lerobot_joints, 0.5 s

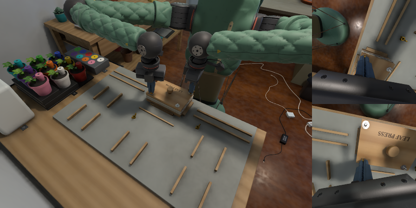R joints 104 54 -94 128 101 -91 62, 590 -190 90, 0 0 -100, -21 98 0, 2. L joints 116 28 -103 128 107 -76 2, 521 -28 90, 0 0 -100, 100 -7 0, 2. Torso joints 455. Camera 1068 40 598, -60 -26 -75, -40 92 0
{"right_j1.pos": 104.3, "right_j2.pos": 54.0, "right_j3.pos": -93.7, "right_j4.pos": 128.3, "right_j5.pos": 100.9, "right_j6.pos": -90.9, "right_j7.pos": 61.8, "right_grip.pos": 2, "left_j1.pos": 115.7, "left_j2.pos": 27.8, "left_j3.pos": -102.9, "left_j4.pos": 127.9, "left_j5.pos": 107.2, "left_j6.pos": -76.1, "left_j7.pos": 1.7, "left_grip.pos": 2, "t1.pos": 454.8}

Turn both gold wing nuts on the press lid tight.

{"right_j1.pos": 104.9, "right_j2.pos": 53.9, "right_j3.pos": -94.4, "right_j4.pos": 128.2, "right_j5.pos": 101.0, "right_j6.pos": -90.7, "right_j7.pos": 87.9, "right_grip.pos": 29, "left_j1.pos": 113.2, "left_j2.pos": 28.2, "left_j3.pos": -100.5, "left_j4.pos": 127.8, "left_j5.pos": 106.2, "left_j6.pos": -78.4, "left_j7.pos": -24.2, "left_grip.pos": 31, "t1.pos": 455.0}
